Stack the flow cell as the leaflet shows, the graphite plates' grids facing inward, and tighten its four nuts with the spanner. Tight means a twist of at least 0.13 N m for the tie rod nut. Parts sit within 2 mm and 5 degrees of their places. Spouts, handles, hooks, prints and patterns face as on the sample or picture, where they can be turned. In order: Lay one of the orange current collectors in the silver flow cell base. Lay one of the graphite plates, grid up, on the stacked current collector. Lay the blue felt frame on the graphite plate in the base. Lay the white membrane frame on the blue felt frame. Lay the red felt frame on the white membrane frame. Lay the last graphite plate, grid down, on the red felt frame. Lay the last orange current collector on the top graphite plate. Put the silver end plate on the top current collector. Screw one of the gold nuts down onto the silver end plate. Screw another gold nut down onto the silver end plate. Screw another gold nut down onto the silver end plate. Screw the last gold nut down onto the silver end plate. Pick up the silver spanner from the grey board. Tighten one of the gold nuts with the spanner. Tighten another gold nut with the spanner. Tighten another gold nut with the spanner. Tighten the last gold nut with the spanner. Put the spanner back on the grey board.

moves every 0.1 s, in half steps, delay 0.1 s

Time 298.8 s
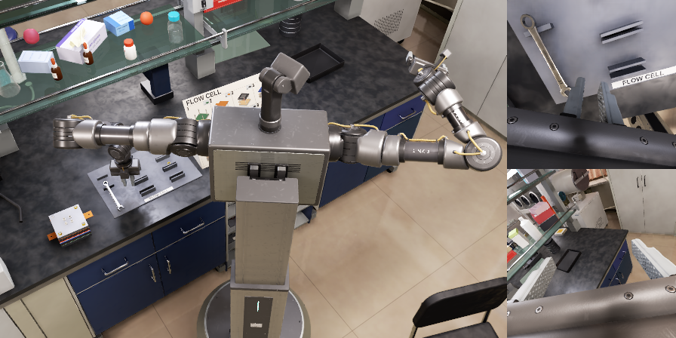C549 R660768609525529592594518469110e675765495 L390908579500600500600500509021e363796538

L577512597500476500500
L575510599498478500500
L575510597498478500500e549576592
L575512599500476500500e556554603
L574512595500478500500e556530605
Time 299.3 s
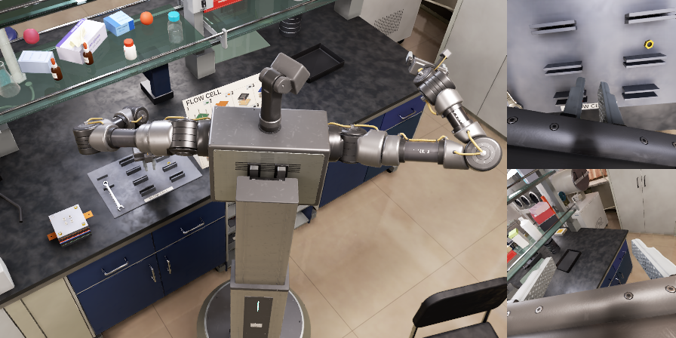C549 R660768609525529592594518469110e675765495 L408911602500600500596500529021e372819556

L569514590500486500500e556512603
L563518581e556504595
L542526557e544506565
L520532527
L506526507
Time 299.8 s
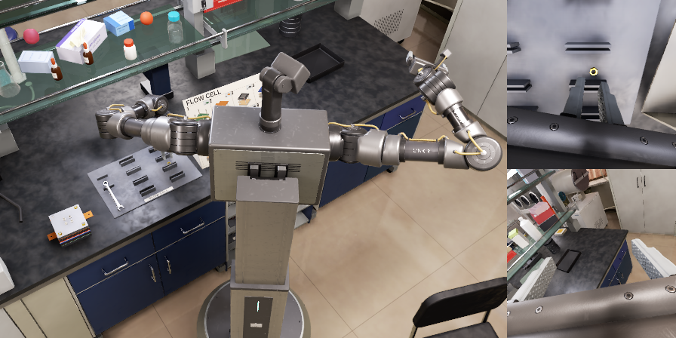C549 R661768610525529592593518469110e675765495 L422916621500600499593500537021e385823579

hold
hold
hold
hold
hold
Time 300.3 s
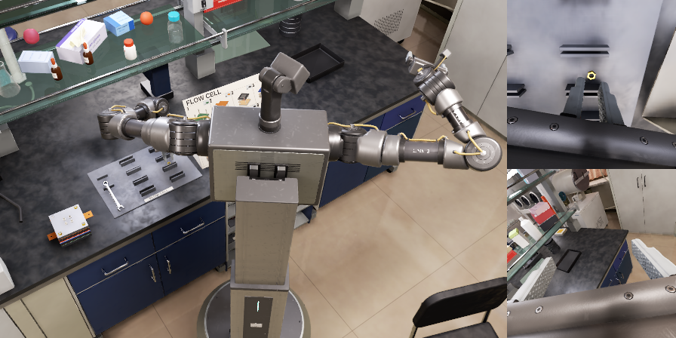C549 R660768609525529593594518469110e675765496 L423918621500600500593500537021e386825580

L498512500500496502500
L496526501500494500500
L496532501500494500500
L496530503
L500524502
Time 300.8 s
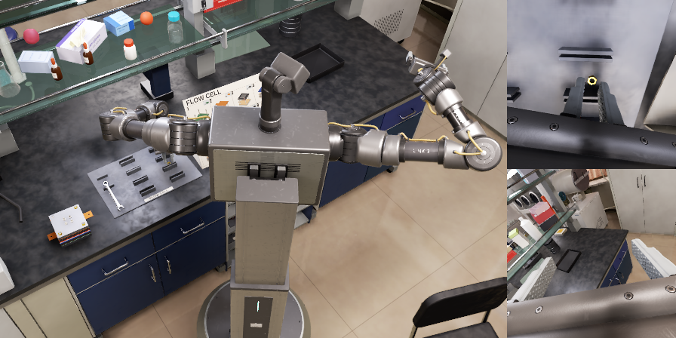C549 R660768609525529592594518469110e675765496 L422922621500600500592500540021e387827579

L500520500
L500512500
hold
hold
L500500500500500500497
hold
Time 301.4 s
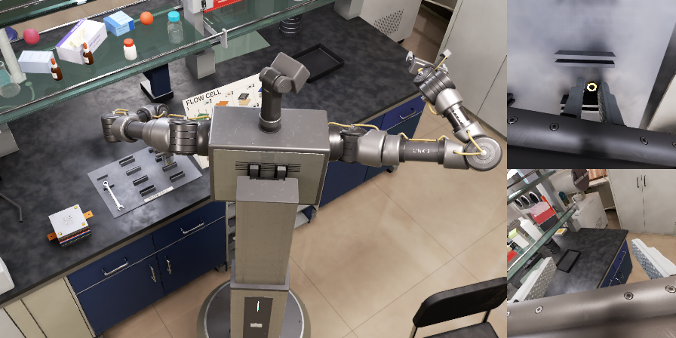C549 R660768609525529592594518469110e675765496 L422926622500600500592500540021e388829580

L500500500500500500496
L502500500500500500497
hold
L500500500500500500497
hold
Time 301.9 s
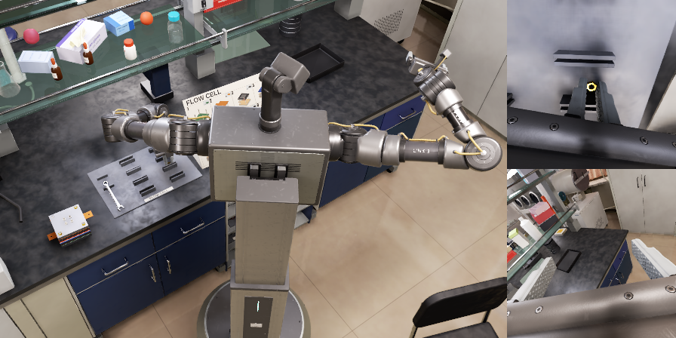C549 R660768609525529592594518469110e675765496 L422926622500600500592500540015e388829580

L500500500500500500497
hold
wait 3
L500480500
L495460497
L481444486
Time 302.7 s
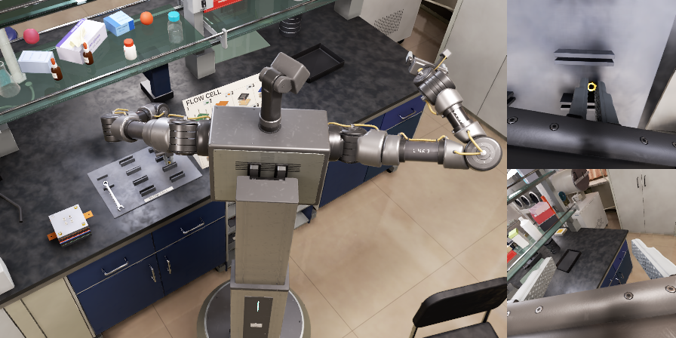C549 R660768609525529592594518469110e675765496 L422924622500600500592500540011e388829580

L461444467500496500500
L436456448500484500500
L419474431500468500500
L409486423500458500500
L407486423500456498500
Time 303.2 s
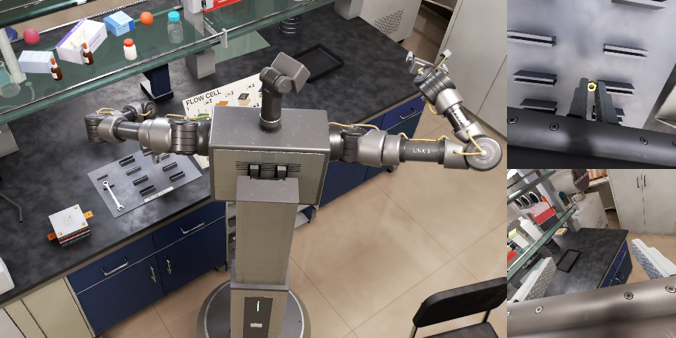C549 R661768609525529593594518469110e675765496 L409914611500600500585500552011e378820569

L409486424500456498500
L411484424498456500500
L411486424498456500500
L411486424500458500500
L409486423500458500500
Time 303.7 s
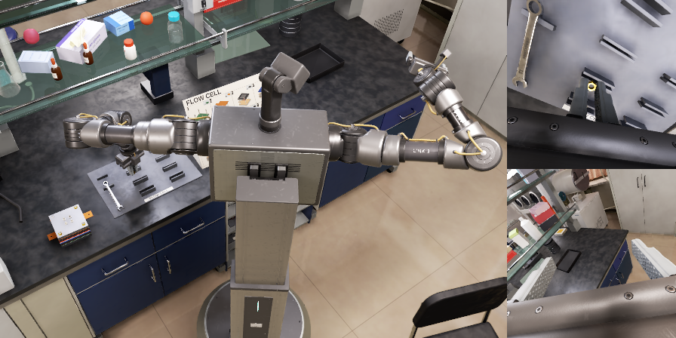C549 R661768609525529593594518469110e675765496 L387910592500600500561500580011e367807550

L409484423500456500500
L409484424500456500500
L409486424500456500500
L409486424500458500500
L409484424500456500500
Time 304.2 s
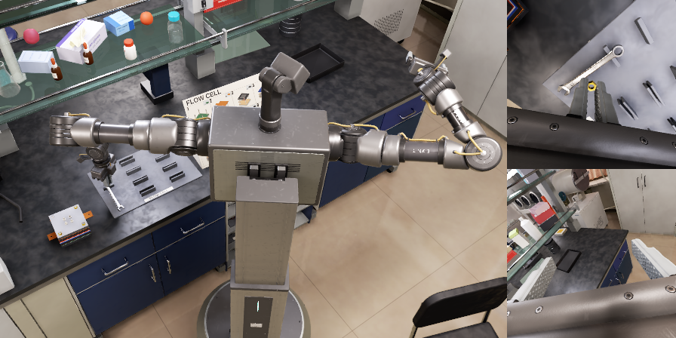C549 R660768609525529593594518469110e675765496 L365907574500600500528500596011e363791535

L409484424500458500500
L409486424500456500500e502464467
L409486424500456500500
L409486424500456500500
L411484424500458500500
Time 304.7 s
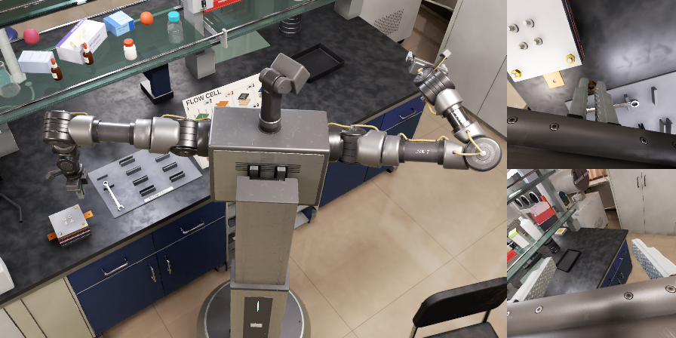C549 R660768609525529592594518469110e675765496 L343903556500600500491500600011e363781528

L411486424500458502500
L416488429500456502500
L421492434500458500500
L444506454500464500500
L468520474500468500500
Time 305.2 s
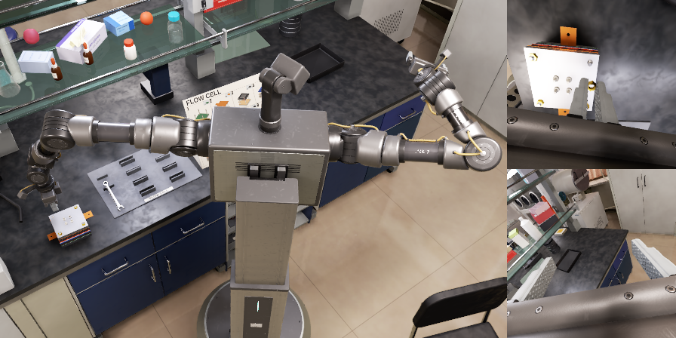C549 R660768609525529592594518469110e675765496 L323900538500600500457500590011e363780525

L490520490500442500500
L496508499498410500500
L500500502498388500500
L502498500500384500500
L502500498500384500500
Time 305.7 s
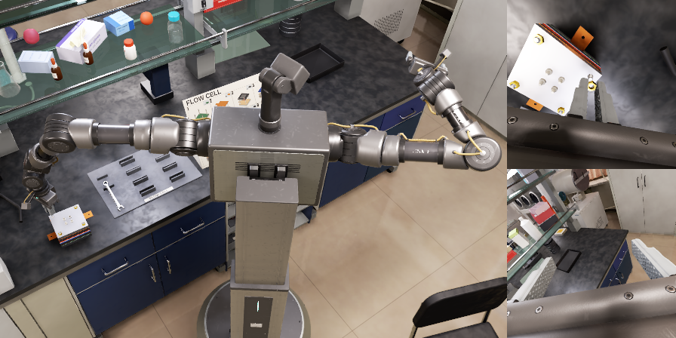C549 R660768609525529592594518469110e675765496 L320903536500600500411500546011e363784526

L500500498500384500500
L500500500500384500500
L498500502500384500500
L500500500500384500500
L500500502500384500500
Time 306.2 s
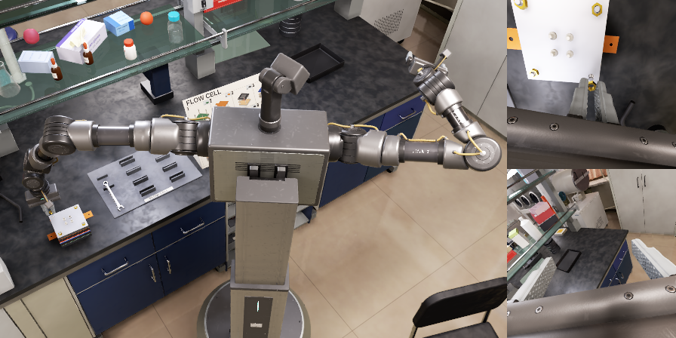C549 R660768609525529592594518469110e675765496 L320903536500600500412500453011e363785524

L502498498500384500500
Re500498500 L500500500500390498500e501508485
L500500500500428498500
L500500502500468500500
hold
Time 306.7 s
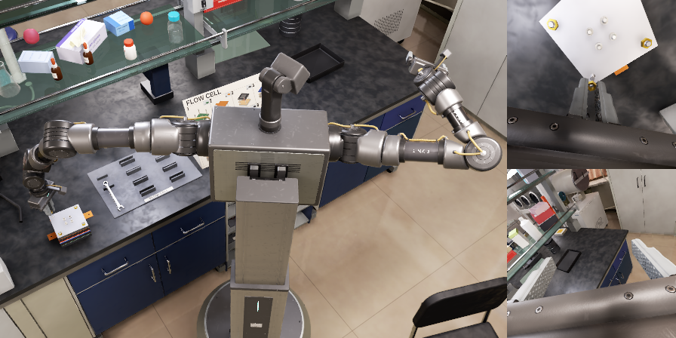C549 R660768609525529592594518469110e675765496 L320903536500600500473500404011e363786522

hold
L500500500500500500500
hold
hold
L498502500500490500500
L500506500500480500500
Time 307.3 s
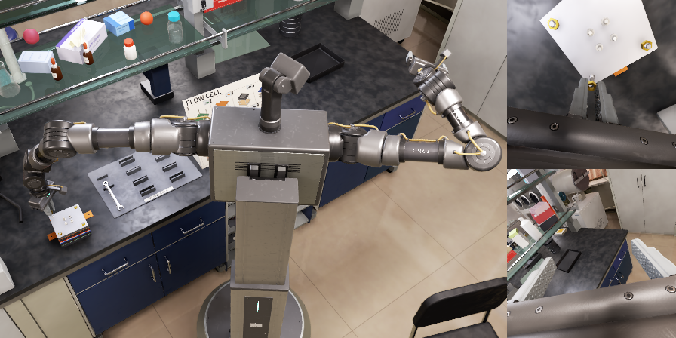C549 R660768609525529592594518469110e675765496 L321903536500600500474500403011e363786521

L500512498500470500500
L500514498500464500500
L500514500500464500500
L500512500500470500500
L500510498500482500500
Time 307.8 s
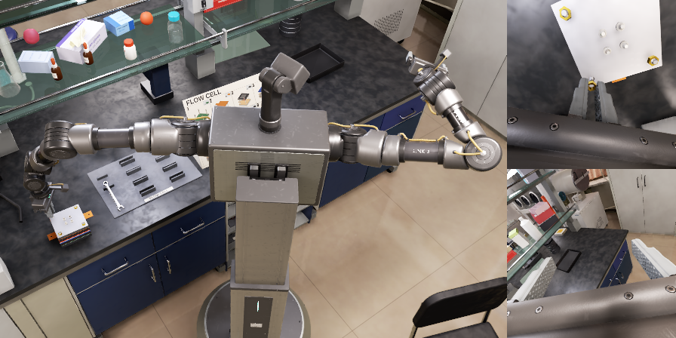C549 R660768609525529592594518469110e675765496 L321906536500600500500500400011e363788523

L500510498
L502510500
L502512502500508500500
L502514502500546500500
L500514502500592498500
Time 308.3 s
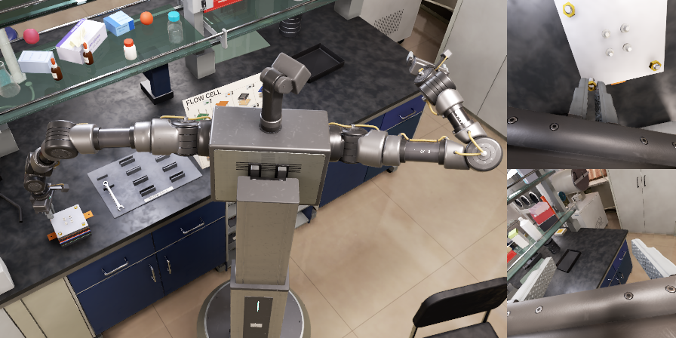C549 R661769609525529592593518469110e675765496 L320907536499600500503500400012e363789524

L502512502500620498500
L502510502498628498500
L502510500498628500500
L502510500498628500500
L500508500500628500500
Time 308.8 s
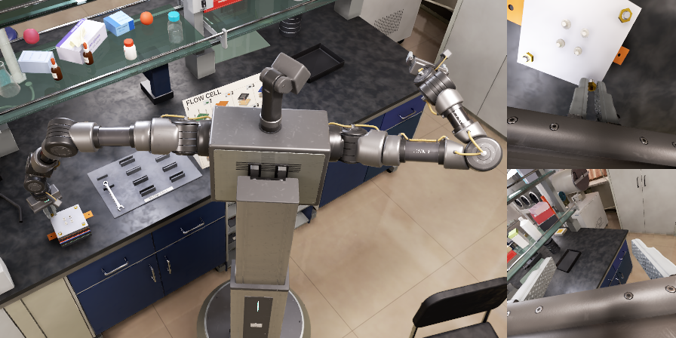C549 R661769609525529592594518469110e675765496 L321908536500600500419500442012e362789526

L498502502500626500500
L498502502500626500500
L498502502500626500500
L500502502500626500500
L500502502500626500500
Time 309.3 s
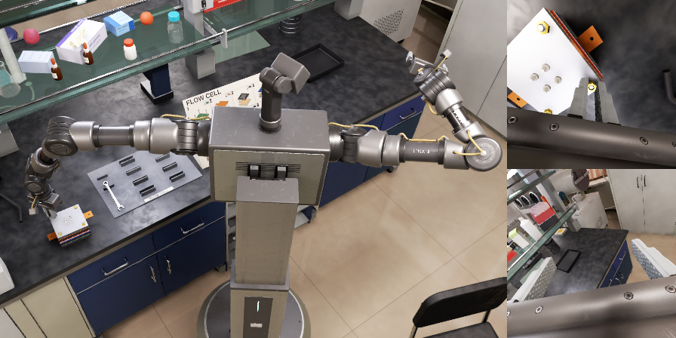C549 R661768609525529592594518469110e675765496 L321909536500600500409500542012e362789528

L500502500500626500500
L500502500502626500500
L500502500502624500500
L502502500500624500500
L502502500500624500500
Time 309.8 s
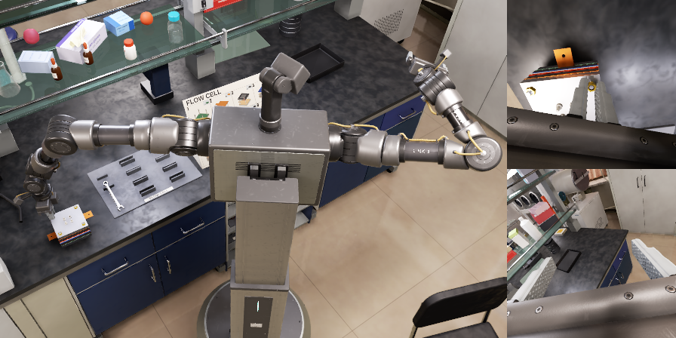C549 R661768609525529592594518469110e675765496 L321909536500600500491500600012e362789529

L502502500500624500500
L502502500500624500500
L502502498500624500500
L502502498500626500500
L502502498500626500500
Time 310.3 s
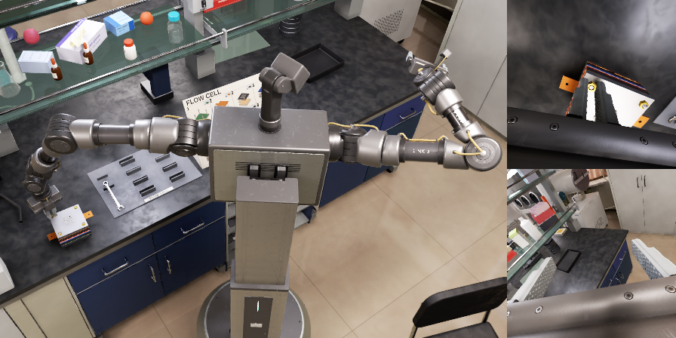C549 R660768609525529592594518469110e675765495 L321909536500600500582500558012e362789530

L500502498500626500500
L500502498500626500500
Re500500502 L500502498500624500500e499504496
L500502498500624500500
L500502498498624500500
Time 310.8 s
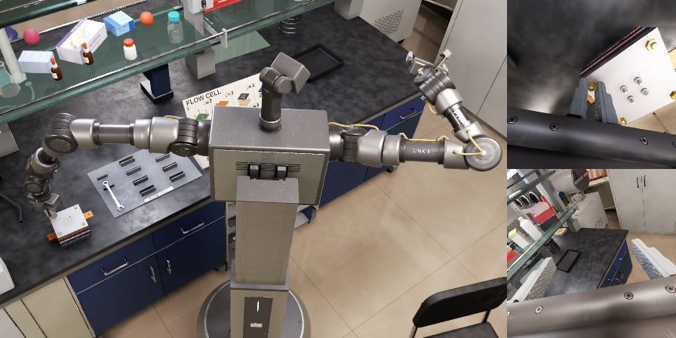C549 R661768609525529592594518469110e675765496 L321909536500600500591500458012e362789530

L498502498498618500500
L498502498500580500500
L498502498500534500500
hold
hold
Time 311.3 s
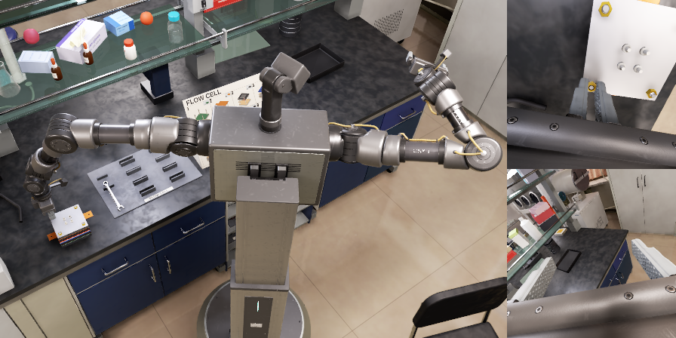C549 R661768609525529592594518469110e675765496 L321909536500600500545500411012e362789530

L498502498500498500509
L498502498500490500500
L498502498500454500500
L500500500500416500500
L500498500500390500500
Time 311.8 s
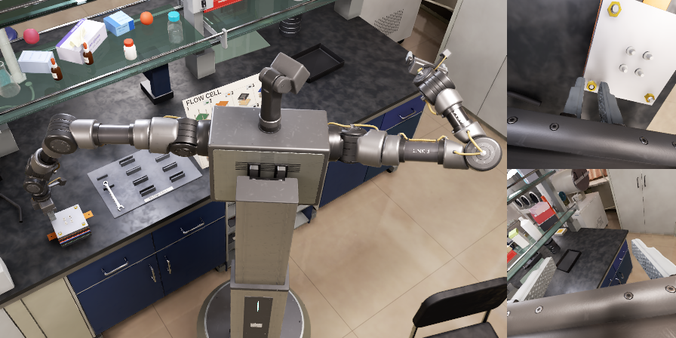C549 R660768609525529592594518469110e675765496 L320909536500600500561500421021e362789530

L502498500500384500500
L500498500500384500500
L500500500500386500500
L500500500500384500500
L500500500500384500500
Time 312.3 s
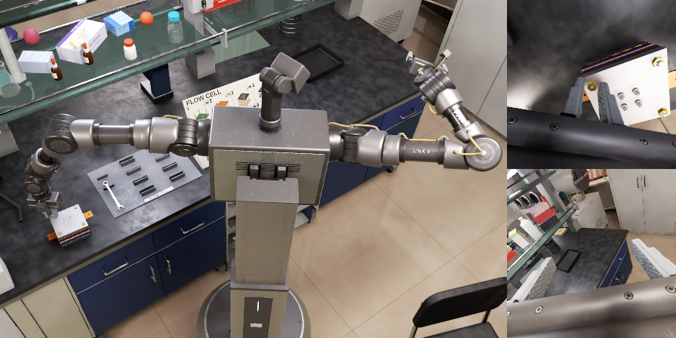C549 R660768609525529592594518469110e675765496 L320909536500600500600500504021e362789530

L500498500500384500500
L500498498500384500500
L500498500500384500500
L500500502500384500500
L500500500500384498500
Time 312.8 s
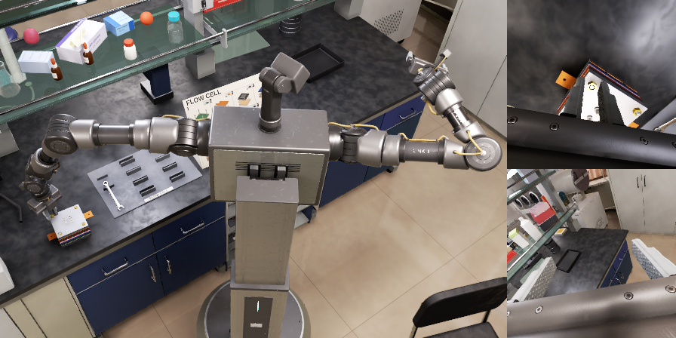C549 R660768609525529592594518469110e675765496 L321909536500600500553500585021e362789529

L500500500500384500500
Re500500500 L500500500500384500500e500502490
L500500500500384500500
L500498502500384500500
L502498498498384498500
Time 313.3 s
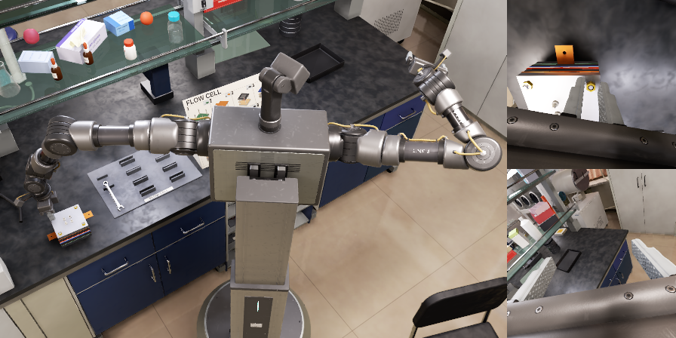C549 R660768609525529592594518469110e675765496 L321909536500600500461499592021e362789528

L500500502500384500500
L500500500500384500500
L500500500500384500500
L500498500500384500500
L500500500500384500500
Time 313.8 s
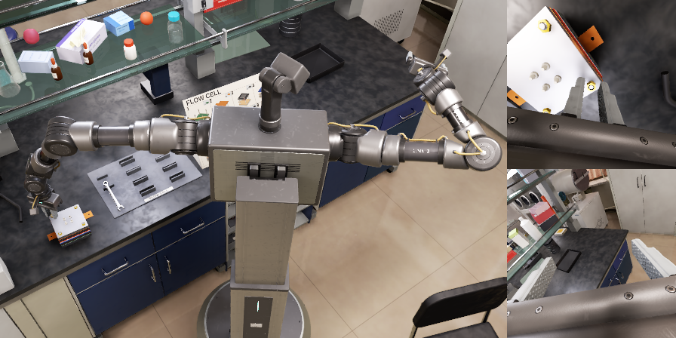C549 R660768609525529592594518469110e675765496 L321909536500600500402500519021e362789527

L502500500500386500500
L500500502500386500500
L500500500500388500497
L500498500500404500500
Re500500500 L500500500500426500500e500504490
